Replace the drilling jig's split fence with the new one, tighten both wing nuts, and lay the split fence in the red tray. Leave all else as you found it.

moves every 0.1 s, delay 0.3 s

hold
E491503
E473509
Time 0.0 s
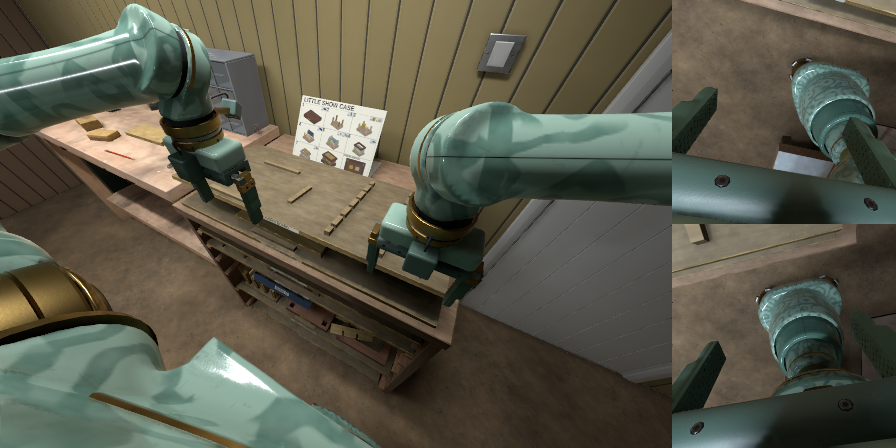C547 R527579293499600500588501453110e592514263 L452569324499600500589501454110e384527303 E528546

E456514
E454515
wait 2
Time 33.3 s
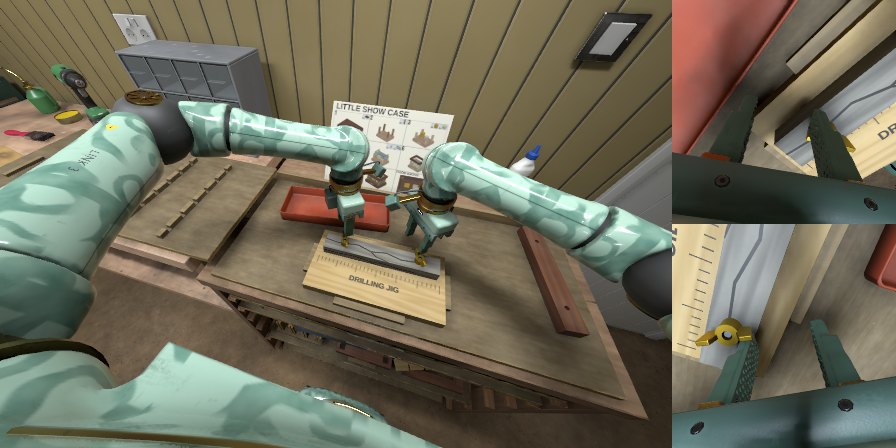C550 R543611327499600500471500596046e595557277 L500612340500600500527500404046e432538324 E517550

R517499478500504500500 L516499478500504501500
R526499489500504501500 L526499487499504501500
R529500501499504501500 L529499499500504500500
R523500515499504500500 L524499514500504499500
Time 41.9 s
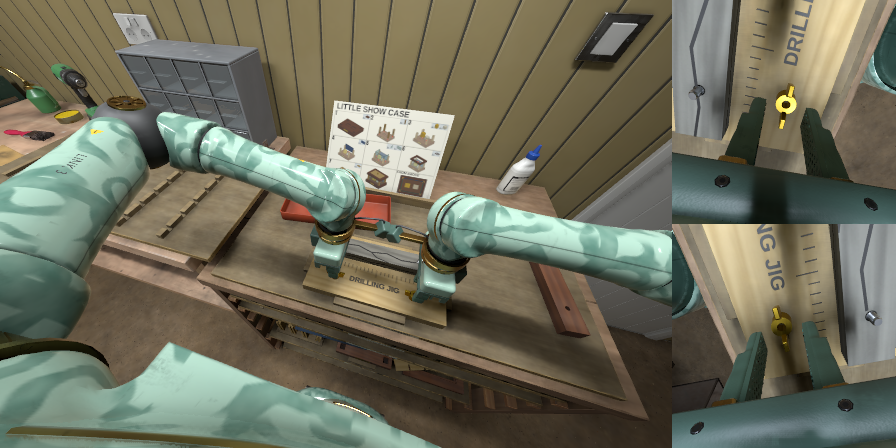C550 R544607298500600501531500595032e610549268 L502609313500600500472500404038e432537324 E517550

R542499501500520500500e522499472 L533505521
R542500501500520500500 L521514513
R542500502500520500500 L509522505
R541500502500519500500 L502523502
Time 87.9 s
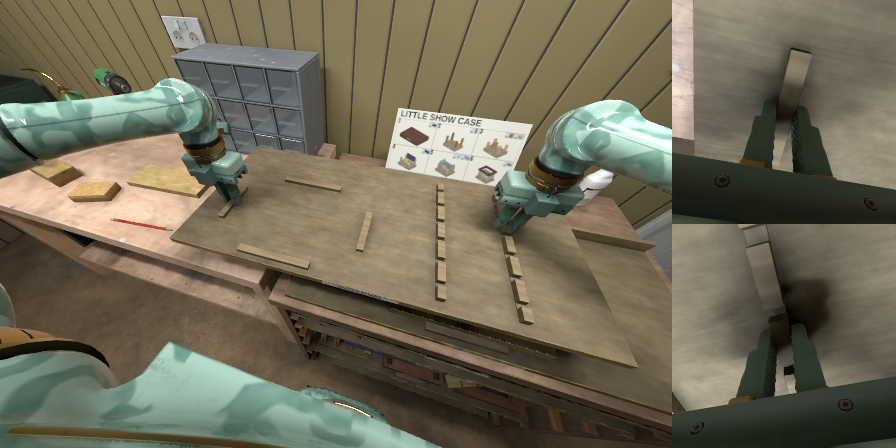C550 R590595326500600500596500472015e618538259 L436596346500600500596500473014e382535297 E517550

B500453499
B499457499
B499462499
B500466500
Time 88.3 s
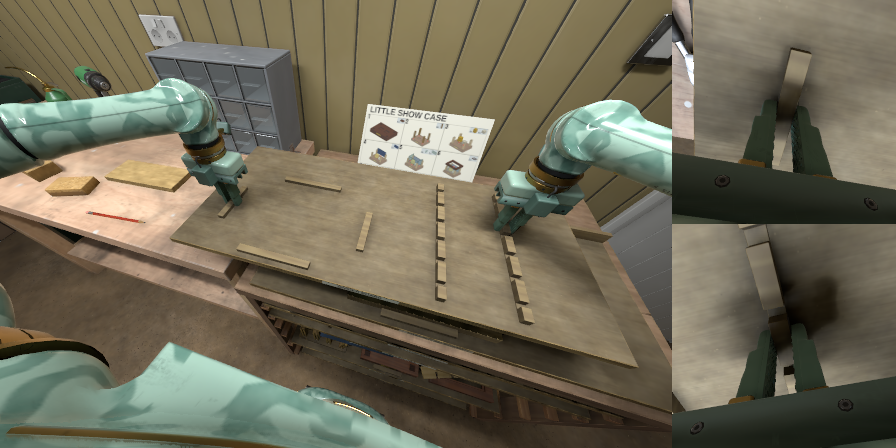C550 R590595326500600500596500472015e619538259 L437596346500600500596500473014e382535297 E517550

B500470500
B500474500
B500480499
B500485499
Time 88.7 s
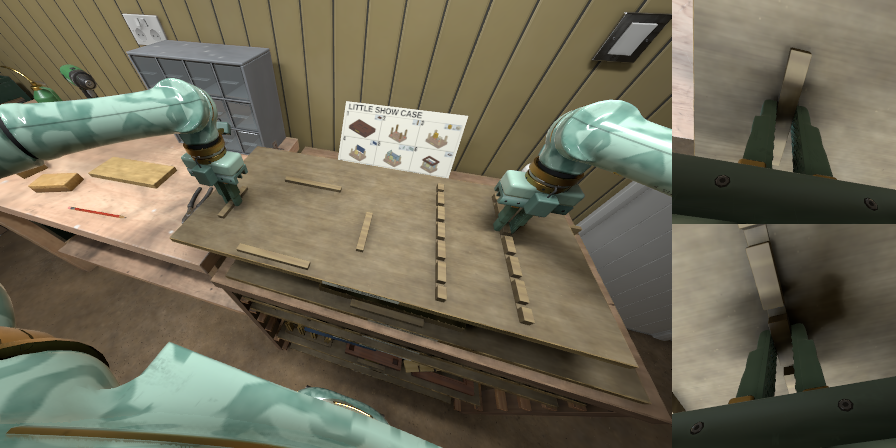C550 R590595326500600500596500472015e619538259 L437596346500600500596500473014e382535297 E517550

B500490500
hold
hold
hold
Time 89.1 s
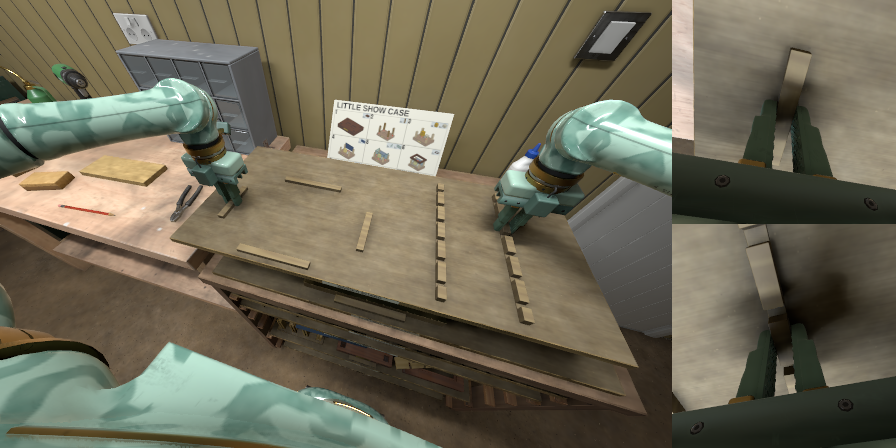C550 R590595326500600500596500472015e618538259 L437596346500600500596500473014e382535297 E517550

hold
hold
R505496497499499501500 L505495497499500500500
R509498496498499502500 L509496496497500501500
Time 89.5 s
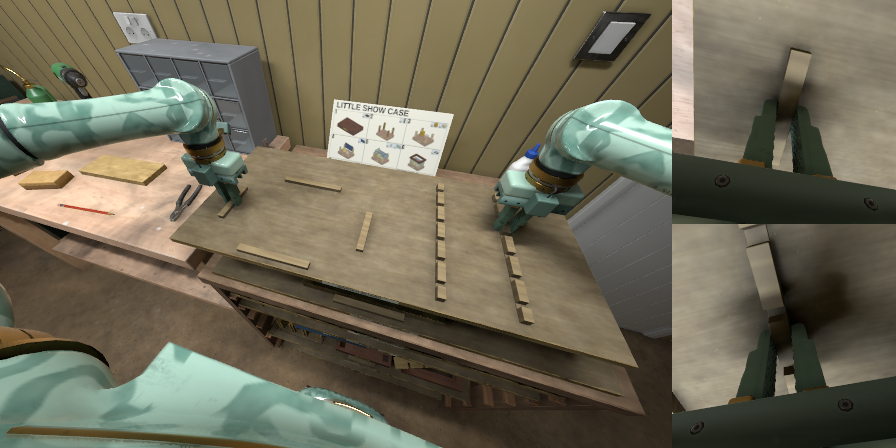C550 R590595326500600500596500472015e619538259 L437596346501600500596499473014e383535297 E517550

R512499495497499502500 L513496496497500501500
R514499495497499501500 L514497496497500501500
R515499495497499501500 L515497496497500501500
R516500495497499501500 L516498495497500501500
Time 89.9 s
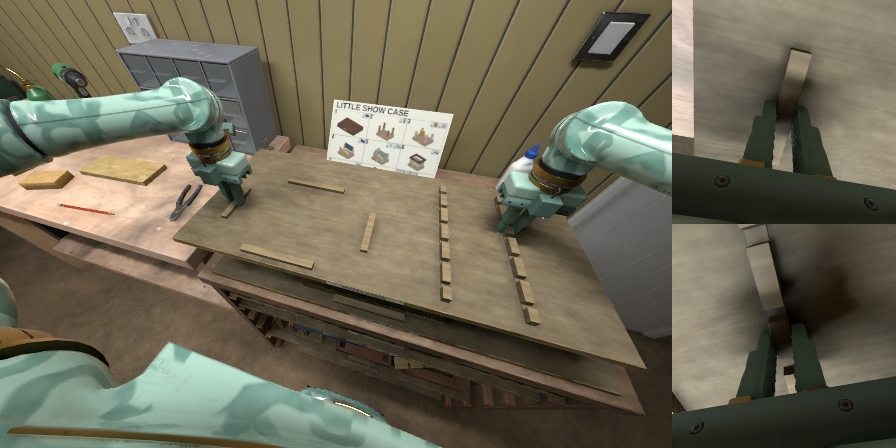C550 R594596325498600496596501472015e619539259 L440596345499600496596500473014e385534300 E517550

R517500495497499501500 L517498496497500501500
R517500494497499501500 L517498496497500501500
R515501495497499501500 L515499496497500501500
R511503495497499501500 L512500496497500501500
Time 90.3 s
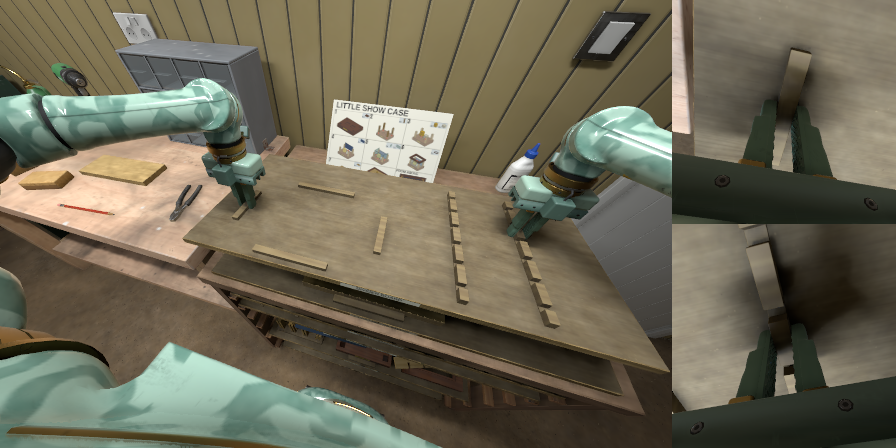C550 R601599324496600491596501472015e619540258 L447597344497600490596500473014e391534305 E517550

R507505496497499501500 L507502497497500501500
R503505496497499501500 L503504497497500500500
R501505497 L501505497497500500500
R500503497499499500500 L500503498
